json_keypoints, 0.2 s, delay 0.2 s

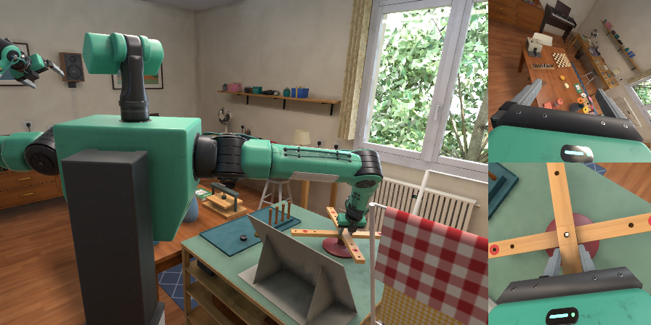R 493 -751 105, 48 1 -88, 1 -100 -1, 35. L 467 513 747, 90 0 -44, 19 -89 41, 110. Base. Camera -722 -315 786, 96 3 -29, 4 -100 3
{"right": {"points": [436.0, -752.8, 210.8, 492.8, -723.8, 105.5, 493.3, -779.2, 105.0]}, "left": {"points": [359.4, 513.6, 798.9, 480.0, 455.2, 773.3, 454.8, 571.0, 720.0]}, "base": [0.0, 0.0, 0.000]}

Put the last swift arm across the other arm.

{"right": {"points": [434.8, -751.0, 195.4, 491.8, -726.9, 90.1, 492.3, -772.5, 89.8]}, "left": {"points": [358.2, 516.0, 798.3, 478.8, 457.6, 772.9, 453.7, 573.4, 719.5]}}
